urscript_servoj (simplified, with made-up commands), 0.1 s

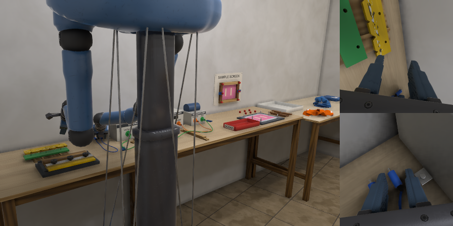R joints -22 20 58 -42 -51 -114, 656 -106 818, 66 -30 -69, -41 -91 0, 31. L joints -11 -4 110 -9 -60 -98, 565 153 937, 73 -1 -68, 64 -34 69, 42. Torso joints 737. Base. Camera -936 561 1371, 77 -59 -23, -60 -80 1
right: servoj([-0.3900, 0.3546, 1.0113, -0.7393, -0.8944, -1.9896])
right: rq_move(170)
left: servoj([-0.1891, -0.0657, 1.9201, -0.1519, -1.0512, -1.7086])
left: rq_move(141)
set_torso([0.737])
set_base([0.000, 0.000, 0.0000])

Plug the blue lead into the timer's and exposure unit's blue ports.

right: servoj([-0.3898, 0.3552, 1.0097, -0.7398, -0.8934, -1.9890])
right: rq_move(254)
left: servoj([-0.1889, -0.0657, 1.9194, -0.1519, -1.0496, -1.7086])
set_base([0.000, 0.000, 0.0002])
